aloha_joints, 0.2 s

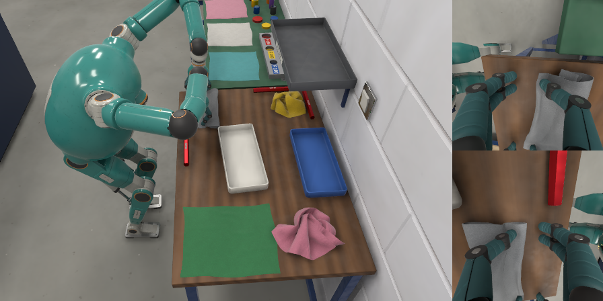R joints 120 62 -81 122 105 -84 -95, 390 -102 21, -10 0 -99, -99 -1 10, 36, tips 0 -27 146, 12 26 147, -12 26 146. L joints 141 61 -106 122 -66 68 79, 393 102 21, -10 0 -99, 99 0 -10, 37, tips 0 28 146, 12 -26 147, -12 -26 147. Torso joints 366. Base. Camera 460 -1210 1045, 3 68 -74, 100 -6 -1
[2.465, 1.072, -1.856, 2.127, -1.160, 1.187, 1.376, 0.29, 0.000, 0.028, 0.146, 0.012, -0.026, 0.147, -0.012, -0.026, 0.147, 2.101, 1.088, -1.405, 2.136, 1.838, -1.468, -1.659, 0.28, 0.000, -0.027, 0.146, 0.012, 0.026, 0.147, -0.012, 0.026, 0.146, 0.366, 0.000, 0.000, 0.000]

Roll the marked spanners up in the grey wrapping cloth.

[2.465, 1.072, -1.855, 2.150, -1.161, 1.181, 1.397, 0.28, 0.000, 0.027, 0.146, 0.012, -0.026, 0.147, -0.012, -0.026, 0.146, 2.097, 1.092, -1.404, 2.161, 1.839, -1.464, -1.641, 0.27, 0.000, -0.026, 0.146, 0.012, 0.026, 0.147, -0.012, 0.026, 0.146, 0.366, 0.000, 0.000, 0.000]
